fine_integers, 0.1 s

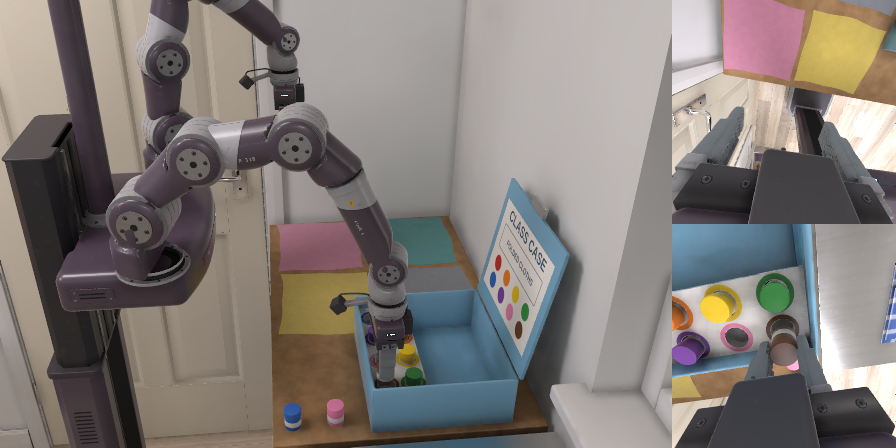R 472 -260 132, -1 0 -100, 1 -100 0, 32. L 313 306 377, 0 0 -100, 0 -100 0, 94. Base. Camera 301 -1269 1009, 7 87 -49, 100 -9 -1
47152,-26032,13174,31388,118,-126,3162,31260,30611,37675,31408,0,-11,9400,0,0,0

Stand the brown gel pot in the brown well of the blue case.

47182,-26025,12461,31380,117,-60,2268,31276,30605,37666,31407,0,-20,9400,5,8,1
